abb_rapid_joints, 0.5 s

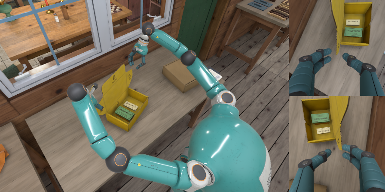R joints 132 57 -53 54 -81 104 -143, 663 -181 248, 14 36 -92, 99 -9 11, 27, tips 0 -23 146, 12 21 147, -12 22 146. L joints 138 60 -68 54 -71 98 -146, 669 185 250, 15 -37 -92, -99 -7 -14, 28, tips 0 23 146, 12 -22 147, -12 -22 147. Torso joints 273. Base. Camera 204 521 1006, 29 -54 -79, -85 -52 4
T_ROB_R: MoveAbsJ [131.8,57.1,-53.3,54.2,-80.8,104.1,-142.6], vmax, fine, tool0;
T_ROB_R: g_MoveTo 27.1;
T_ROB_R: Set_thumb [0.0,-22.7,145.7];
T_ROB_R: Set_index [11.5,21.3,146.7];
T_ROB_R: Set_middle [-11.5,21.7,146.5];
T_ROB_L: MoveAbsJ [137.6,60.1,-68.1,53.7,-70.6,97.5,-146.1], vmax, fine, tool0;
T_ROB_L: g_MoveTo 27.7;
T_ROB_L: Set_thumb [0.0,23.1,145.5];
T_ROB_L: Set_index [11.5,-21.6,146.7];
T_ROB_L: Set_middle [-11.5,-21.7,146.6];
Set_torso [273.1];
Set_base [0.0,0.0,0.0];

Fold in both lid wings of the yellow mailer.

T_ROB_R: MoveAbsJ [132.6,55.4,-53.6,49.9,-81.4,104.3,-148.0], vmax, fine, tool0;
T_ROB_R: g_MoveTo 27.2;
T_ROB_R: Set_thumb [0.0,-22.8,146.0];
T_ROB_R: Set_index [11.5,21.6,146.8];
T_ROB_R: Set_middle [-11.5,21.6,146.5];
T_ROB_L: g_MoveTo 27.6;
T_ROB_L: Set_thumb [0.0,23.4,145.6];
T_ROB_L: Set_index [11.5,-21.3,147.0];
T_ROB_L: Set_middle [-11.5,-21.4,147.0];
Set_base [0.0,0.1,0.0];
